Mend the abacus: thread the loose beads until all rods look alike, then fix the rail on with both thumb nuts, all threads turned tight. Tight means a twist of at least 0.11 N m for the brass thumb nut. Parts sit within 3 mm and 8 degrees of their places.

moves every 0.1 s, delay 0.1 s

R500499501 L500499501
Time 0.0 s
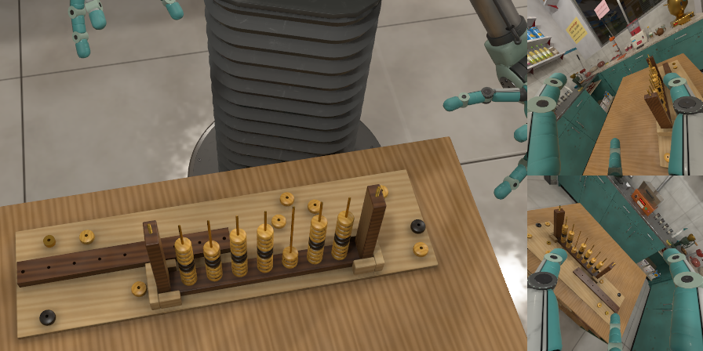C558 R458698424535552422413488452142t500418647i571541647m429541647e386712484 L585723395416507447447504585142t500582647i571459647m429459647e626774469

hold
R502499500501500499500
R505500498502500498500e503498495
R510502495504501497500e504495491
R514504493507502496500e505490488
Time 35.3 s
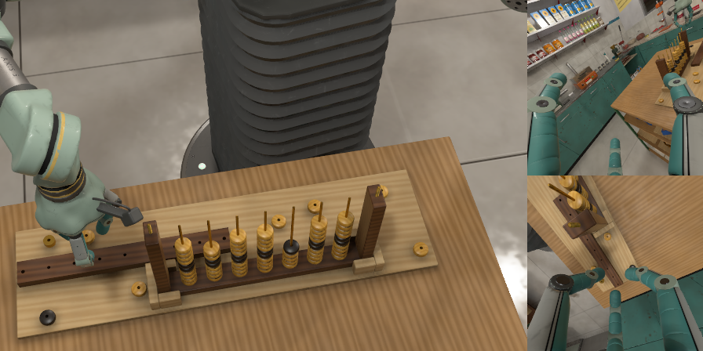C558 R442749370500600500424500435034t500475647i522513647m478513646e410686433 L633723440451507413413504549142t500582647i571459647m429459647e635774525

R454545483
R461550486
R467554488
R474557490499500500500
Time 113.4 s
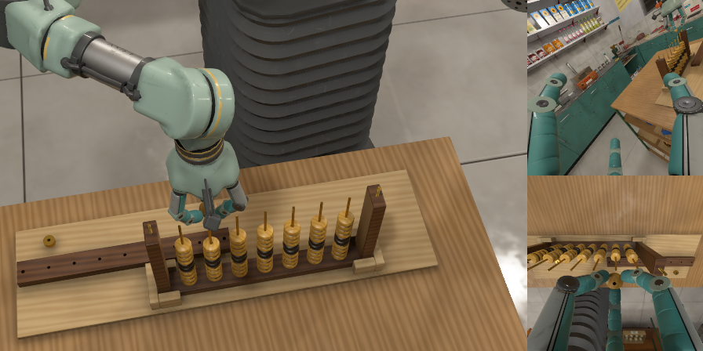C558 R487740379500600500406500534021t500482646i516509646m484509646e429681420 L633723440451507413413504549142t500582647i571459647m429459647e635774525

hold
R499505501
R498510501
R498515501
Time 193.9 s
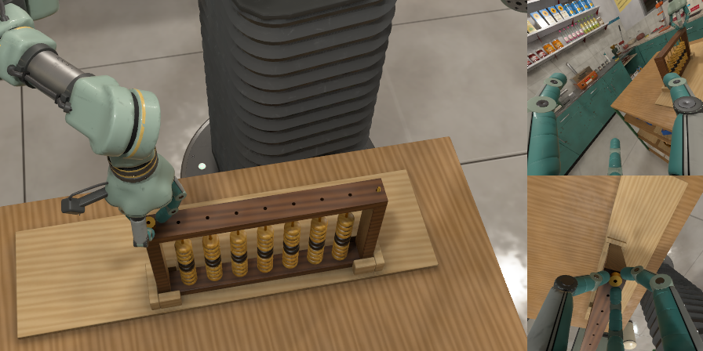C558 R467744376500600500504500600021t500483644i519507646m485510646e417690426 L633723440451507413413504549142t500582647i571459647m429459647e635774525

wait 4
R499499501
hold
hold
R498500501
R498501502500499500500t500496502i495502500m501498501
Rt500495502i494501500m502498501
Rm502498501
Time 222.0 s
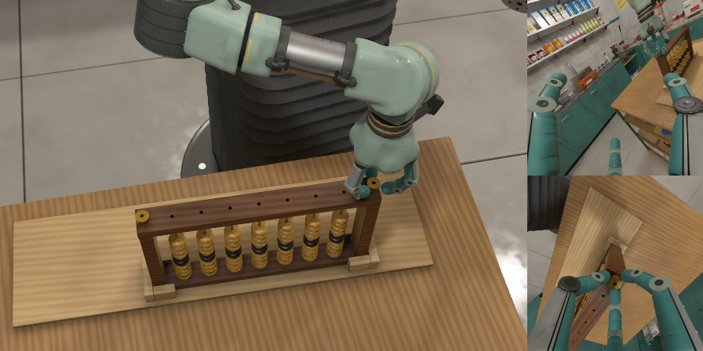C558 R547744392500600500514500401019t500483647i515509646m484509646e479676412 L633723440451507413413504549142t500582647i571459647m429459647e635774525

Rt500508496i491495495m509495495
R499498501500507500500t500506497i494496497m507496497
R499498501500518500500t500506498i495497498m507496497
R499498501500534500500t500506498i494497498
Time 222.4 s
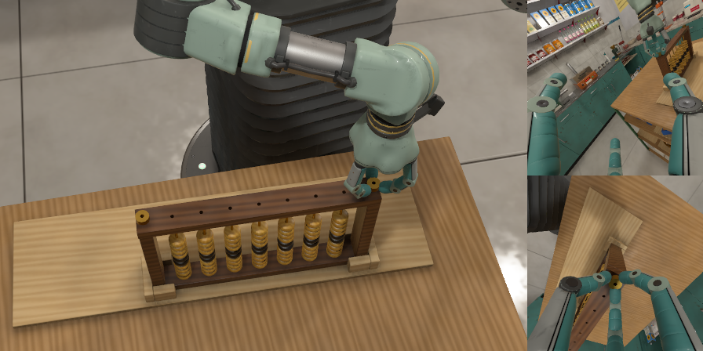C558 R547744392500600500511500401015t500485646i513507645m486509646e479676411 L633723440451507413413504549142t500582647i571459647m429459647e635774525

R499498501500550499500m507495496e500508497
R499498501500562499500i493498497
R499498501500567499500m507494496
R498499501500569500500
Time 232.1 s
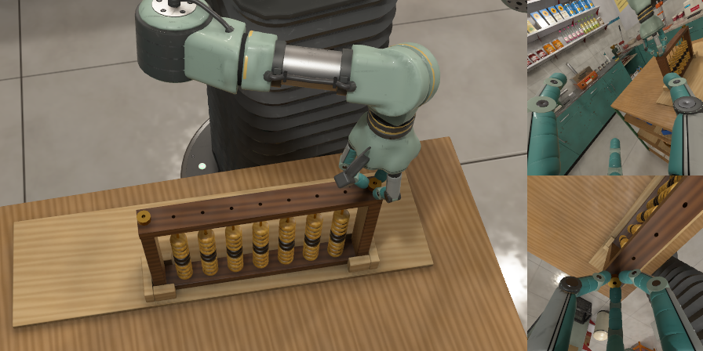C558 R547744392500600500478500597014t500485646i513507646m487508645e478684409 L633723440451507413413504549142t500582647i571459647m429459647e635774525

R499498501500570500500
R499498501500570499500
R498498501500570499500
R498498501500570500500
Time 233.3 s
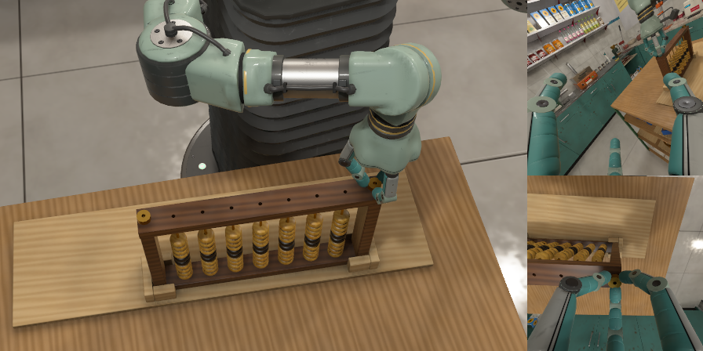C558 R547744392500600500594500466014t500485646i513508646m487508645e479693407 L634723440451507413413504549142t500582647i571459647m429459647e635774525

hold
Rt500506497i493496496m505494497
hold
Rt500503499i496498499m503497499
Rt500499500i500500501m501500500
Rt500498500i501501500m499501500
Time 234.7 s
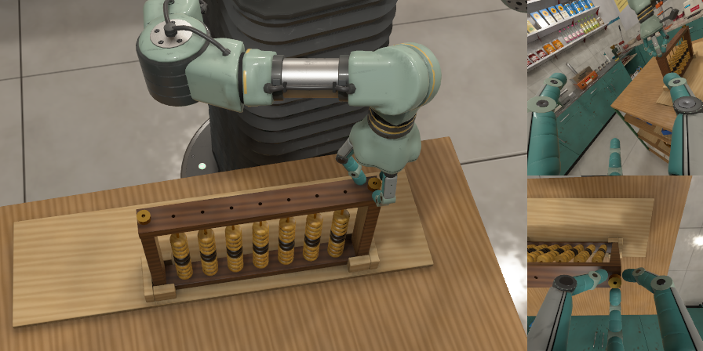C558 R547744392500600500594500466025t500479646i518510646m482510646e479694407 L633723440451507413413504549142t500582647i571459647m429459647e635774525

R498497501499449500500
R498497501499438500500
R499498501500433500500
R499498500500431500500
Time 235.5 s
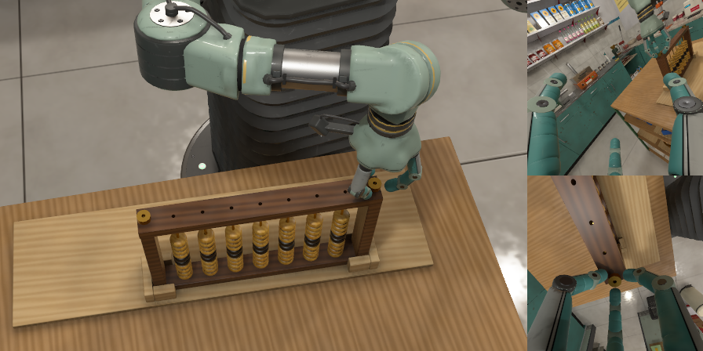C558 R547744392500600500558500582027t500479646i519511646m482511646e478687408 L633723440451507413413504549142t500582647i571459647m429459647e635774525

R499498501500430500500
R499498501500429500500
R498499501500430500500
R498499501500430500500
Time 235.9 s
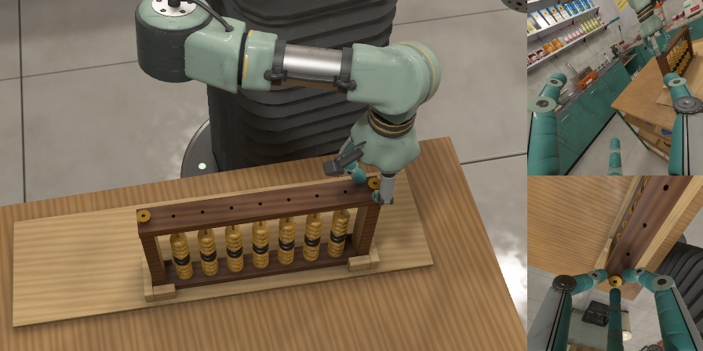C558 R547744392500600500481500598027t500479646i519511646m482511646e478684409 L633723440451507413413503549142t500582647i571459647m429459647e635774525

R498499501500430500500
R499499501500429500500
R498499501500429499500
R498499501500430499500
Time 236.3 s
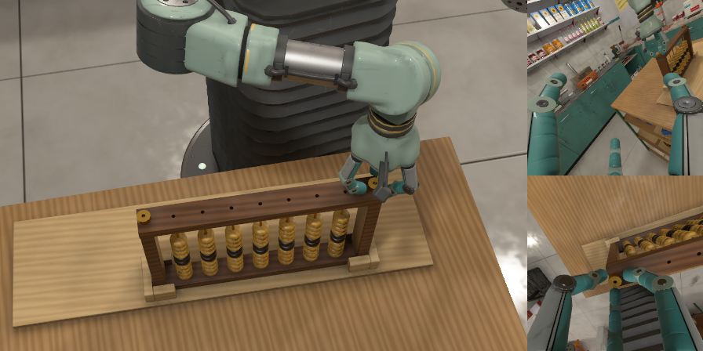C558 R547744392500600500416500554027t500479646i519511646m482511646e479681410 L633723440451507413413504549142t500582647i571459647m429459647e635774525

R498499501500430499500
R498499500499430500500
R499498500499430500500
R499498501500430500500
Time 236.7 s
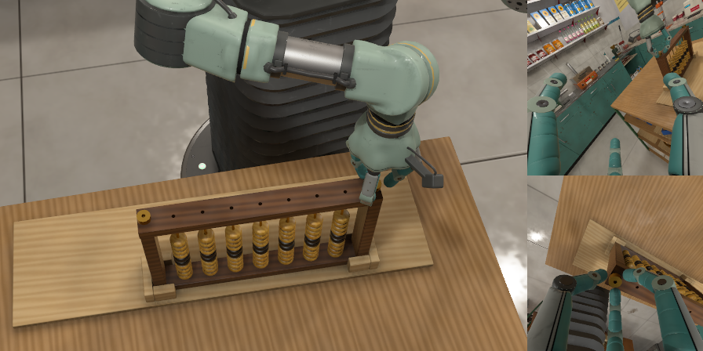C558 R547744392500600500403500476027t500479646i519511646m482511646e479679410 L633723440451507413413504549142t500582647i571459647m429459647e635774525

R499498501500430500500
R498499501500430500500
R498500501500430500500
R498500501500435500500
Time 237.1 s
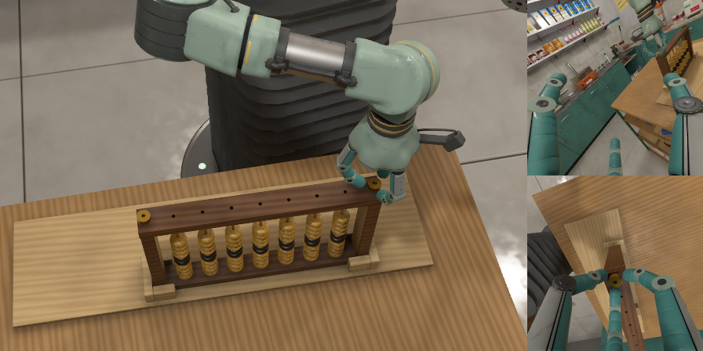C558 R547744392500600500450500413027t500479646i519511646m482511646e479677411 L633723440451507413413504549142t500582647i571459647m429459647e635774525

R499500501500445500500
R499500500500460500500
hold
R498499501500490500500
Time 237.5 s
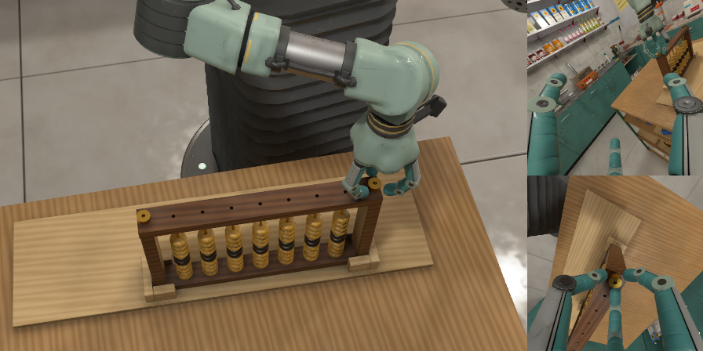C558 R547744392500600500514500401027t500479646i519511646m482511646e479676412 L633723440451507413413504549142t500582647i571459647m429459647e635774525

hold
Rt500504500i496498500m504498500
R499499501
Ri496498500m504498500
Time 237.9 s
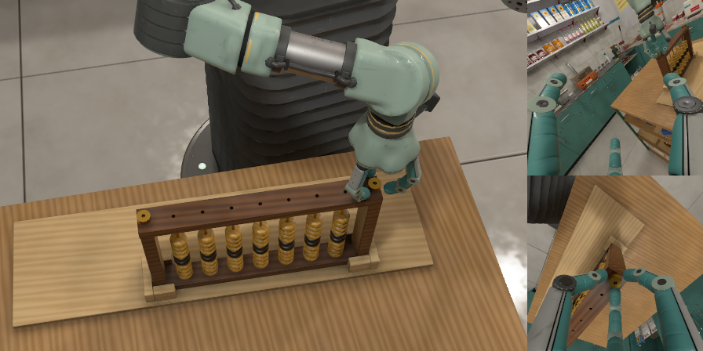C558 R547744392500600500523500403025t500479646i518511646m482511646e479676412 L633723440451507413413504549142t500582647i571459647m429459647e635774525

Rt500499500i499499499m501499499
Rt500503499i495497498m505497498
Rt500507497i491495495m509495495
Rt500509496i489493494m512493494
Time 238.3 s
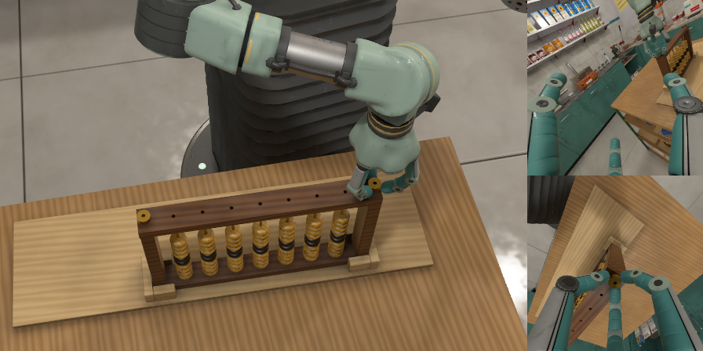C558 R547744392500600500523500403017t500483646i514508646m486508646e479676412 L633723440451507413413504549142t500582647i571459647m429459647e635774525

Rt500505498i494496497m507496496
R498498501500507500500m507496497
R498498501500519500500i494496497
R498498501500535500500i493496497
R499499501500551500500m507495496
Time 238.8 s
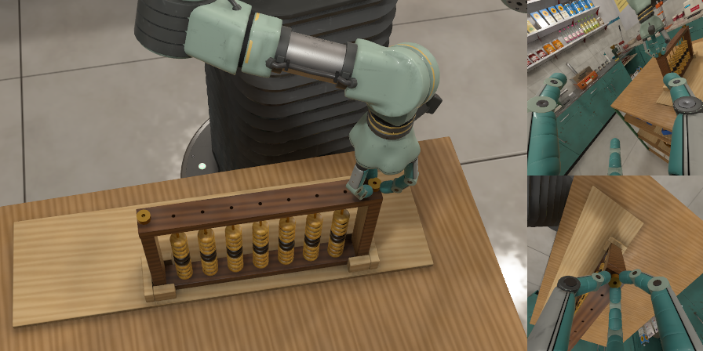C558 R547744391500600500516500401015t500484645i513507645m487508646e479676412 L633723440451507413413504549142t500582647i571459647m429459647e635774525

R499498501500562500500t500505498i492497496e500507498
R499498501500567500500
R499498501499569499500t500506497i490496495m509494495
R499498501499570499500t500507497i490495495m510493495
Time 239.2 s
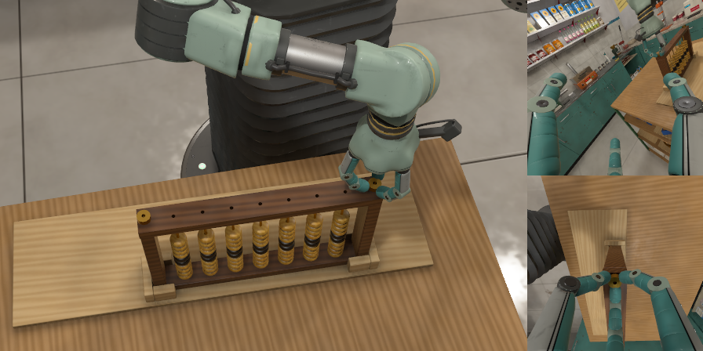C558 R547744391500600500454500411015t500484645i513507645m487508646e479678411 L633723440451507413413504549142t500582647i571459647m429459647e635774525

R498498502500570500500
R499498501500570500500m510493494
R499498501500570500500
R499498501500570500500
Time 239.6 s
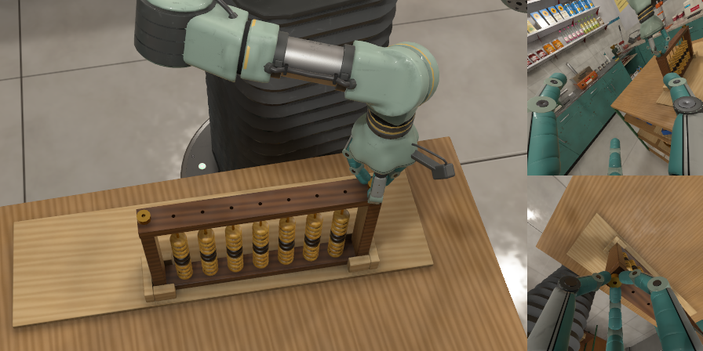C558 R547744392500600500404500472014t500484645i513507645m487508646e479679410 L633723440451507413413504549142t500582647i571459647m429459647e635774525

R499498501500570499500
R499498501500570499500
R498498501500570500500e501511497
R498498501500570500500
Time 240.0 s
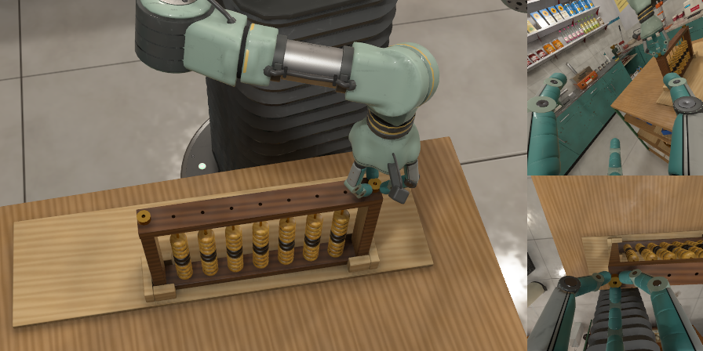C558 R547744392500600500413500550014t500484645i513507645m487508645e478681410 L633723440451507413413504549142t500582647i571459647m429459647e635774525

R498498501500570500500
R498498501500570500500
R498498501500570500500
R498498501500570500500
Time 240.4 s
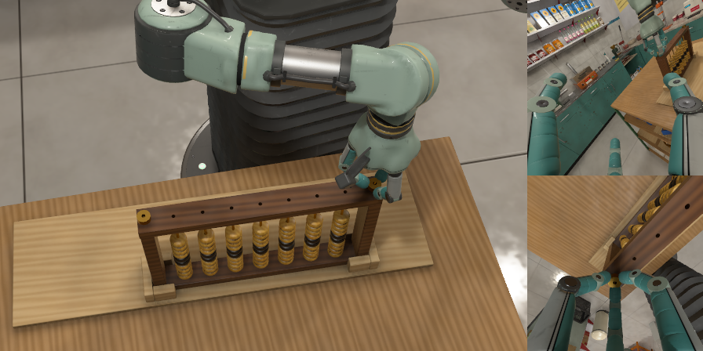C558 R547744392500600500476500597014t500484646i513507645m487507646e478684409 L634723440451507413413503549142t500582647i571459647m429459647e635774525

R498498501500571500500
R498498501500571500500
R498498501500570500500
R498498501500570500500
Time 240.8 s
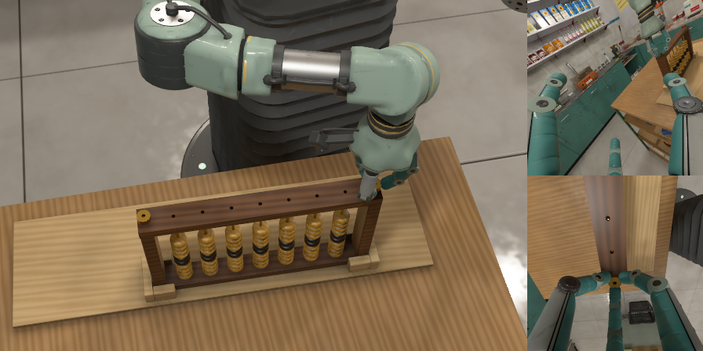C558 R547744392500600500554500584014t500484646i513507645m487508646e478687408 L634723440451507413413504549142t500582647i571459647m429459647e635774525

R498498501500570500500
R498498501500570500500
R498498501500565499500
R498497501500555499500
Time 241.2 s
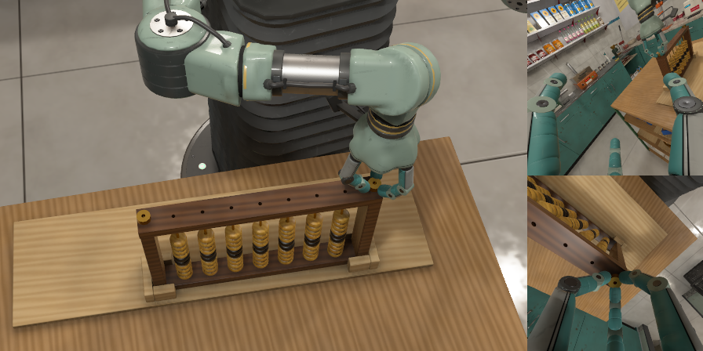C558 R547744392500600500598500520014t500485645i513508645m487508646e478690408 L634723440451507413413504549142t500582647i571459647m429459647e635774525

R498497501500539500500
R498498501500522500500
hold
hold
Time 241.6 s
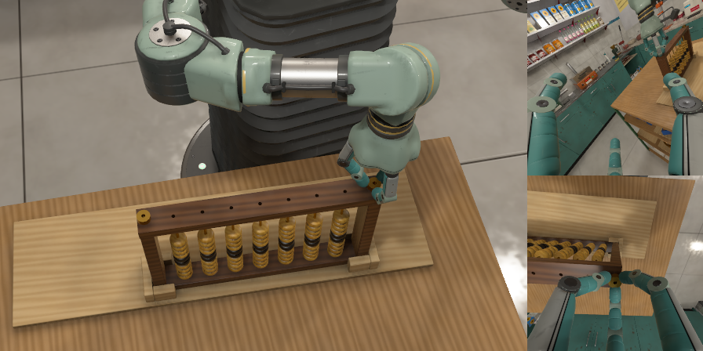C558 R547744392500600500595500469014t500485645i513508646m487508646e478693407 L633723440451507413413504549142t500582647i571459647m429459647e635774525

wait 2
Rt500503498i494498497m505497497
Rt500501500i499500500m501500500
Rt500499500i501501500m499501500
Rt500497500i502501500m498501500
Rt500497500i502501500m497501500
hold
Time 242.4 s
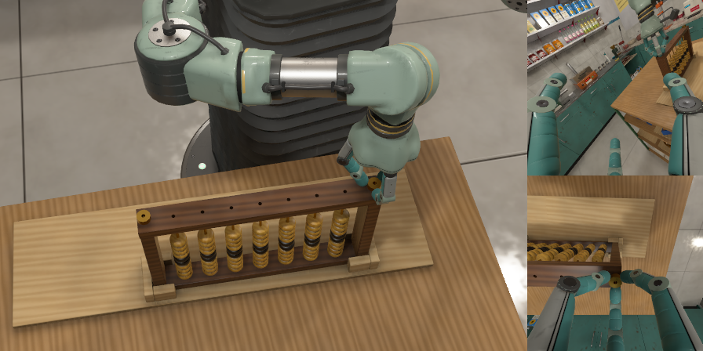C558 R547744392500600500594500467018t500483646i515509646m485509646e478693407 L633723440451507413413504549142t500582647i571459647m429459647e635774525

Ri502501500
Rt500498500i502501500m498501500
R499498501500494500500i502501500
R499498501500482500500i502501500
R499497501500465500500t500499501
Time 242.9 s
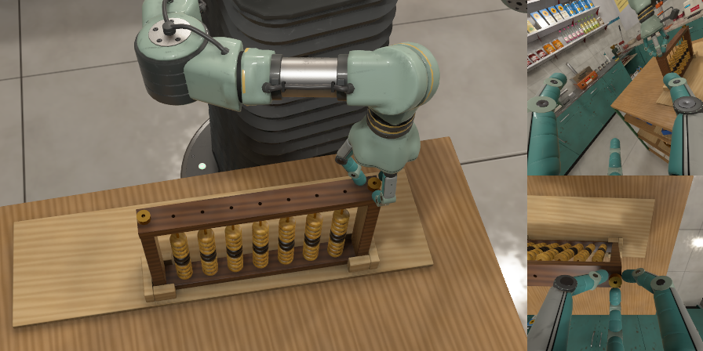C558 R547744392500600500595500468024t500480646i517510646m482510646e478693407 L633723440451507413413504549142t500582647i571459647m429459647e635774525

R499497501500449500500t500499501m499500501e503495501
R498498501500438500500
R498498501500433500500m499500500
R498498501500431500500
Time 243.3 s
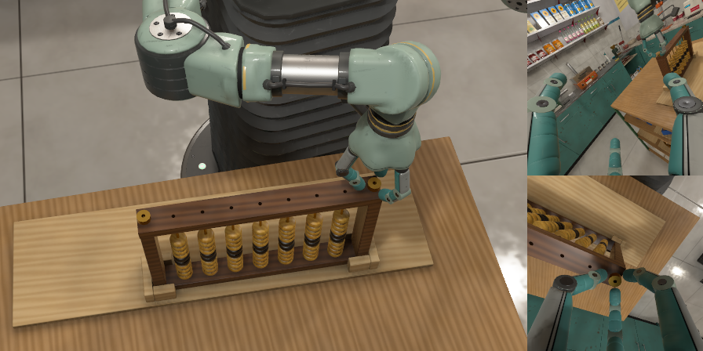C558 R547744392500600500599500517027t500478647i519511646m481511647e478691408 L633723440451507413413504549142t500582647i571459647m429459647e635774525

R499499501500431500500
R499499501500431500500
R499499501500431500500
R498499501500430500500
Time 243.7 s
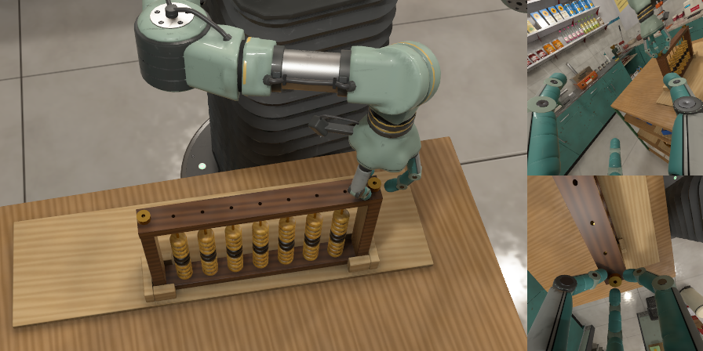C558 R547743392500600500557500582027t500478647i519511646m481511646e478687408 L633723440451507413413504549142t500582647i571459647m429459647e635774525

R498499501500430499500
R498499501500430500500
R498499501500431500500
R499498501499430500500
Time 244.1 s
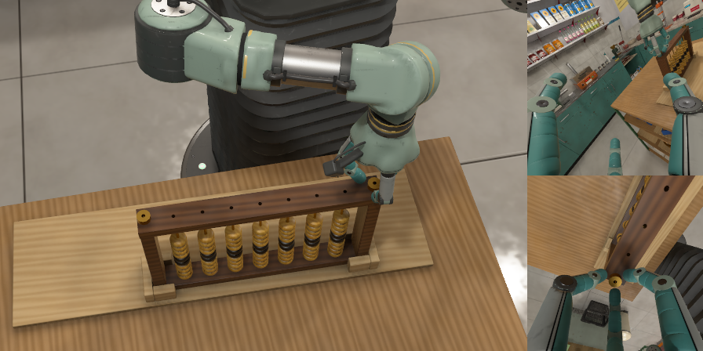C558 R547744392500600500481500598027t500478647i519511646m481511646e478684409 L633723440451507413413504549142t500582647i571459647m429459647e635774525

R499498501500430500500
R499499501500430500500
R498499501500431500500
R498499501500431499500
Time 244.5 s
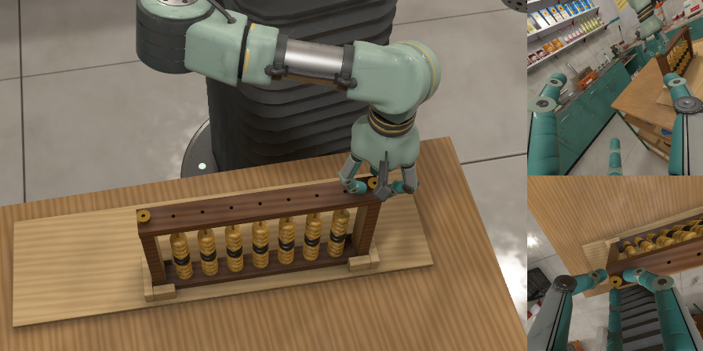C558 R547744392500600500416500554027t500478647i519511646m481511646e479681410 L633723440451507413413504549142t500582647i571459647m429459647e635774525

R498499501500431500500
R498499500500430500500
R499498501500430500500
R499498501500430500500
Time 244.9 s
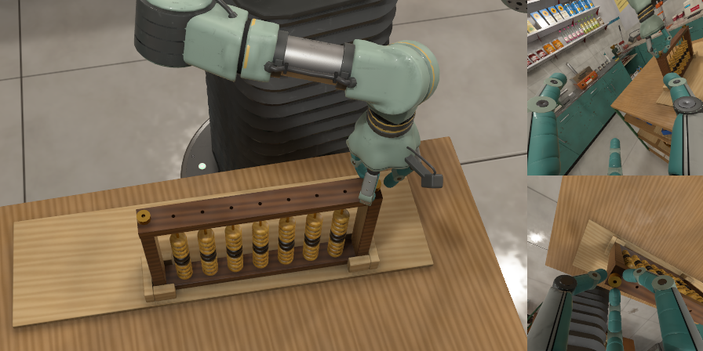C558 R547744392500600500403500478027t500478647i519511646m481511646e479679411 L633723440451507413413504549142t500582647i571459647m429459647e635774525

R499499501500431500500
R499499501500430500500
R498500500500430500500
R498500501500436500500
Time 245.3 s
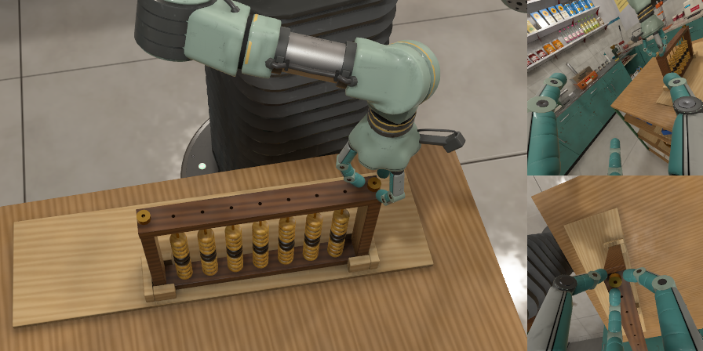C558 R547744392500600500457500410027t500478647i519511646m481511646e479677411 L633723440451507413413504549142t500582647i571459647m429459647e635774525

R498500501500446500500
R499500501500461500500
R499500501500478500500
hold
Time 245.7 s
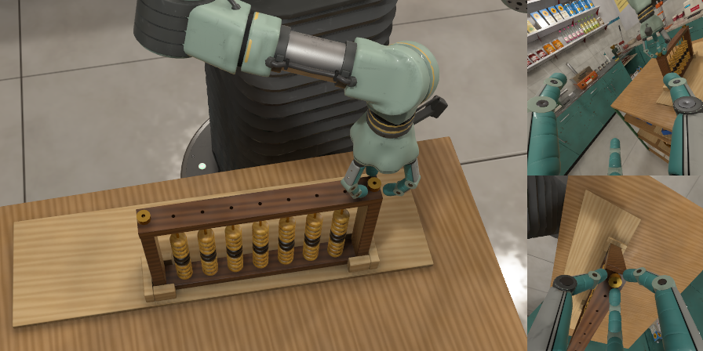C558 R547744392500600500512500401027t500478647i519511646m481511646e479676412 L633723440451507413413504549142t500582647i571459647m429459647e635774525

R498499501
Rt500505500i497498501m504498501
hold
Rt500505500i496498500m505498500
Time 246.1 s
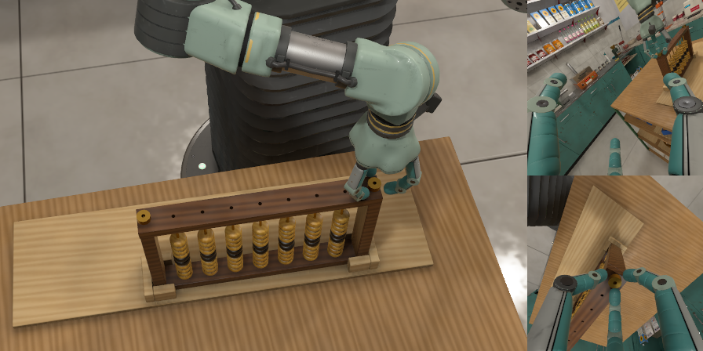C558 R547744392500600500520500402026t500479647i518511646m481510647e479676412 L633723440451507413413504549142t500582647i571459647m429459647e635774525

Rt500502499m503499499
Rt500505498i494496497m507496497
Rt500508496i490494495m510494495
Rt500510496i489493494m511493494
Rt500509496
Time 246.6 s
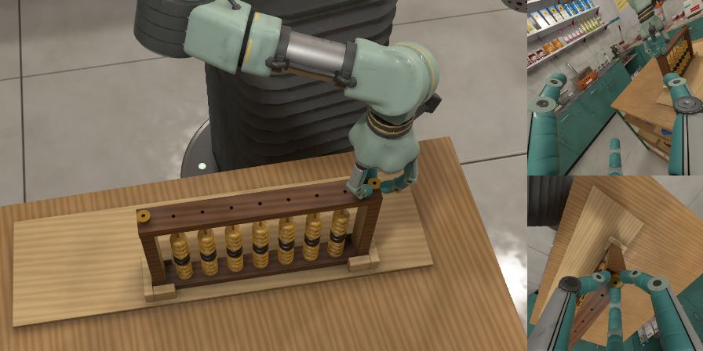C558 R547744392500600500519500402014t500485646i514508646m487507646e479676412 L633723440451507413413504549142t500582647i571459647m429459647e635774525

R499498501500506500500
R499498501500518500500
R499498501500534500500
R499498501500551499500
R499498501500562499500
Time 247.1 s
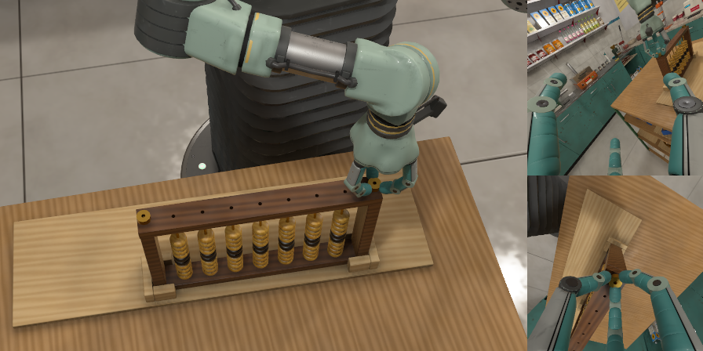C558 R547744392500600500503500400014t500485646i514507646m487508646e479676411 L633723440451507413413504549142t500582647i571459647m429459647e635774525

R499498501500568500500i490496495e500507498
R499498501500569500500
R499498500500570500500
R498498500500570500500
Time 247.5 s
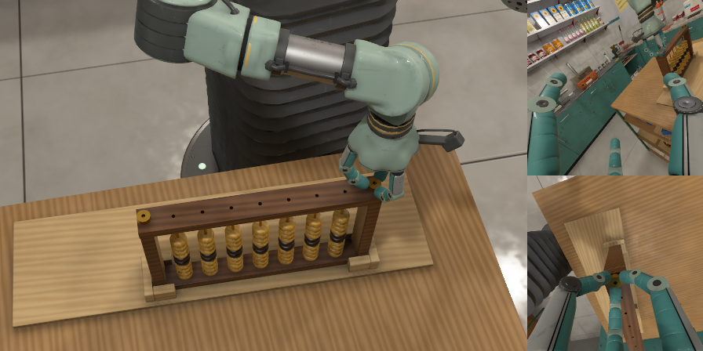C558 R547744392500600500435500424014t500485646i514508646m487508646e479678411 L633723440451507413413504549142t500582647i571459647m429459647e635774525

R498498501500570500500
R498498501500570500500
R498498501499570500500
R498498501499570500500
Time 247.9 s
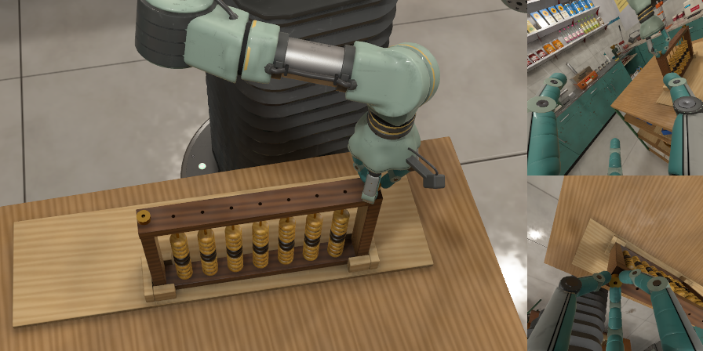C558 R547744392500600500400500494014t500485646i514508646m487508646e479680410 L634723440451507413413504549142t500582647i571459647m429459647e635774525

R498498501500570500500e501511497
R498497501500570499500
R498497501500570499500
R498497501500570500500
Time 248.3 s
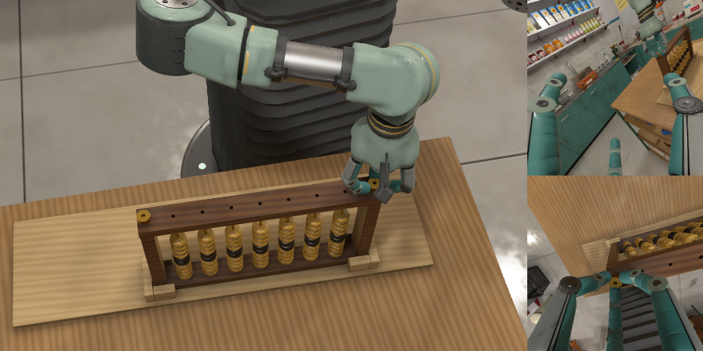C558 R547744392500600500427500568014t500485646i514508646m487508646e478682409 L634723440451507413413503549142t500582647i571459647m429459647e635774525

R498498501500570500500
R498497501500570500500
R498497502500570500500
R498497502500570500500
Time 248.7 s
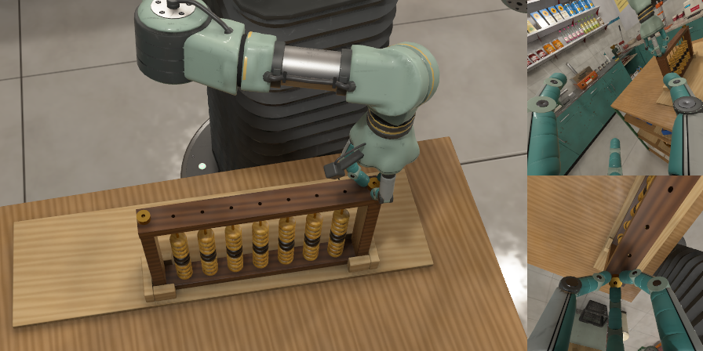C558 R547744392500600500498500600014t500485646i514508646m487508646e478685409 L633723440451507413413504549142t500582647i571459647m429459647e635774525

R499498502500570500500
R499498501500570500500
R499497501500570499500
R498497501500570499500
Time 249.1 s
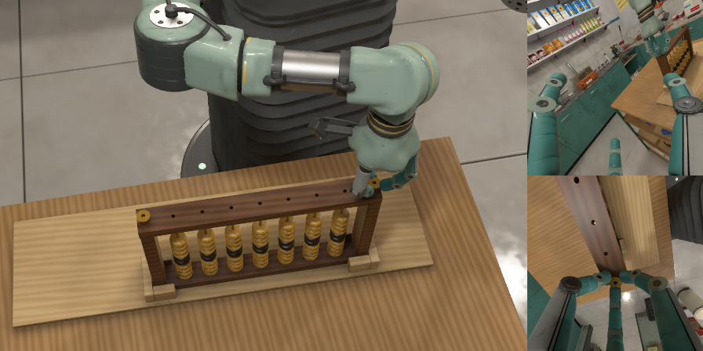C558 R547744392500600500571500571014t500485646i514508646m487508646e478688408 L633723440451507413413504549142t500582647i571459647m429459647e635774525

R499497501500570499500
R499497501500565500500
R499497501500555500500
R499497501500540500500
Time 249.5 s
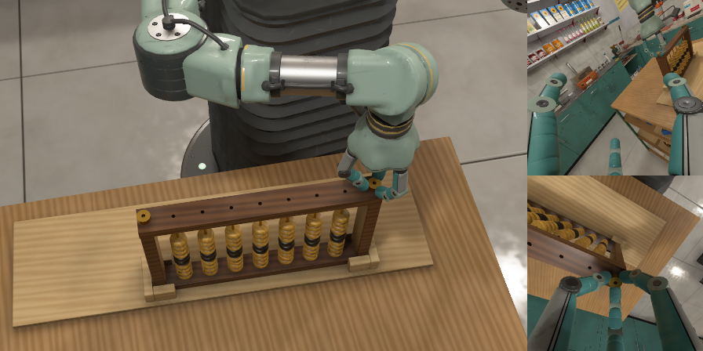C558 R547744392500600500600500499014t500485646i514508646m487508646e478691407 L633723440451507413413504549142t500582647i571459647m429459647e635774525

Rt500508496i490497495m509493495
hold
hold
hold
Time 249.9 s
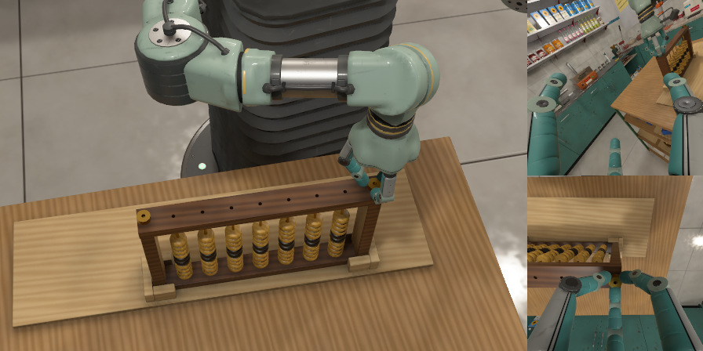C558 R547744392500600500594500465014t500485646i513508646m487507646e478693407 L633723440451507413413504549142t500582647i571459647m429459647e635774525

hold
Rt500504498i496498498m505497497
Rt500501500i500499500m501500500
Rt500499500i501501500m499501500
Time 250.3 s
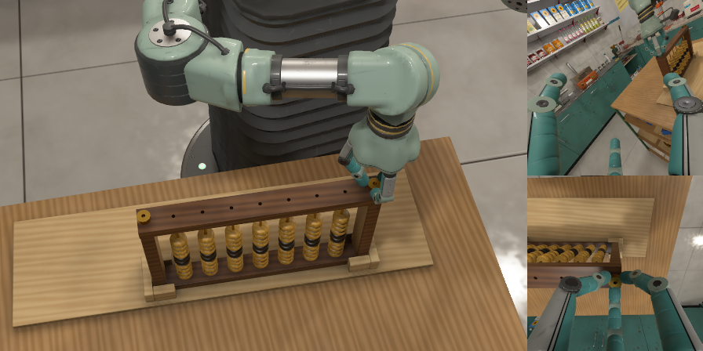C558 R547744392500600500594500465015t500484646i513508646m486507646e478693407 L633723440451507413413504549142t500582647i571459647m429459647e635774525

Rt500497500i502502500m498501500
R498498501500501500500t500496500i503502500m497502500
Rt500497500
Rm497502500
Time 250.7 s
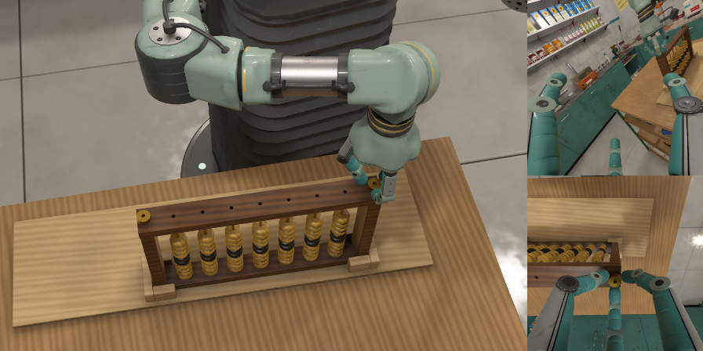C558 R547744392500600500593500464022t500480647i516510646m484509647e478693407 L633723440451507413413504549142t500582647i571459647m429459647e635774525

Rt500499500i502501500
Rt500499500
Rt500499500m499501500
R499499501500493500500t500499500i501500500
R499498501500481500500
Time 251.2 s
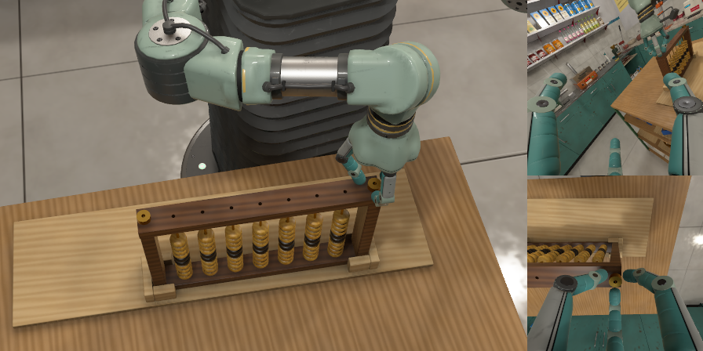C558 R547744392500600500593500464026t500479647i518511646m481510647e478693407 L633723440451507413413504549142t500582647i571459647m429459647e635774525

R499498501500465500500
R499497501500449500500
R498498501500438500500
R498498501500433500500
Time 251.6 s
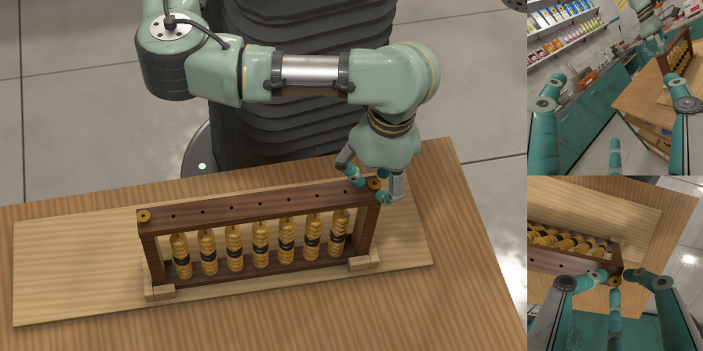C558 R547744392500600500600500496027t500478647i519511646m481511647e478691408 L633723440451507413413504549142t500582647i571459647m429459647e635774525

R498499501500431500500
R499499501500431500500
R499498501500430500500
R499499501500430500500e503496501
